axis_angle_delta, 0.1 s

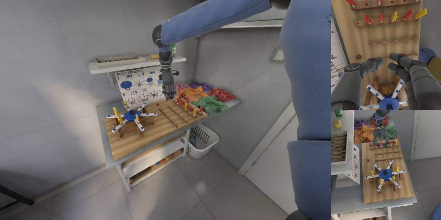R 796 -150 160, -3 -6 -100, -98 -21 4, 13, tips 0 -19 177, 15 18 178, -15 17 178. Base. Head -10 35. Camera 143 -19 515, 80 -14 -58, -17 -99 0

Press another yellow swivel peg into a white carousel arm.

position: 0.3 -5.8 -1.1; rotation: 0.01 0.04 -1.00 12.5; thumb: 0.0 0.0 0.0; index: 0.0 0.0 0.0; middle: 0.0 0.0 0.0
base: 0.0 0.0 0.0
head: 0.1 0.1
